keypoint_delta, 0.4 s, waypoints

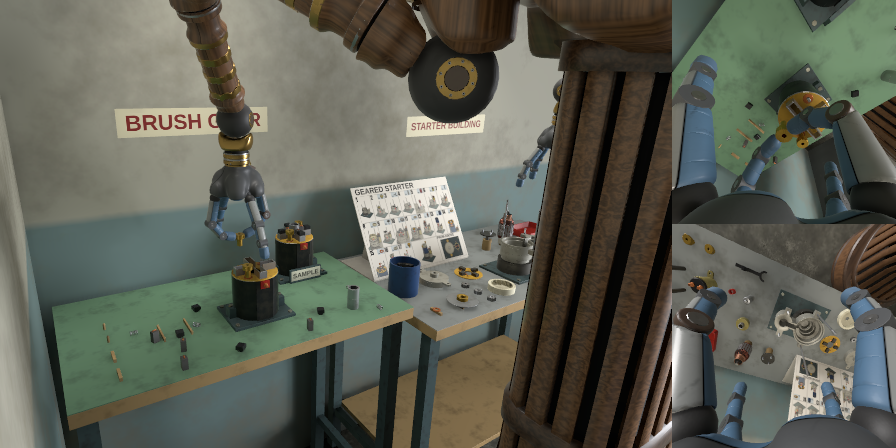R 701 313 1468, 0 100 0, -99 0 -16, 195, tips 0 -110 179, 109 0 179, 0 109 179, -109 0 179. L -222 387 1064, 0 100 0, 78 0 62, 19, tips 0 19 162, 121 0 175, 1 -19 162, -118 0 176. Base. Camera 1373, 1 31 95, 100 -3 0

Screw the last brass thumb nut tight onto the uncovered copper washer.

R501501501499500499499499499t500500500i500500500m500500500r500500500 L548528521484501493514501504t500494496i500500500m500509494r500500500 B500500500
